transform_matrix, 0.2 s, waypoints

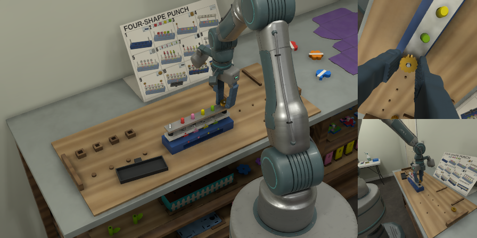R 484 -190 111, 0 0 -100, 99 11 0, 28. Base. Camera -482 761 1174, 60 -47 -65, -64 -77 -4
matrix: -0.106 0.994 -0.001 0.484 0.994 0.106 0.002 -0.190 0.002 -0.001 -1.000 0.111; gripper: 0.028
base: 0.000 0.000 0.000

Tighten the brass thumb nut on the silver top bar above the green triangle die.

matrix: 0.034 0.999 -0.002 0.484 0.999 -0.034 0.003 -0.191 0.003 -0.002 -1.000 0.111; gripper: 0.000
